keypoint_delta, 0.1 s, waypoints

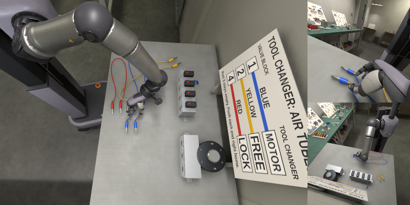R -48 662 187, 0 82 -58, -100 0 0, 14, tips 13 21 104, 13 58 106, 5 36 62, -9 34 55. Base. Camera 705, 5 93 35, 100 -5 0

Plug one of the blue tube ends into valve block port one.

R500521481504498498496498498t500499500i500500500m500500500r500500500 B500500500
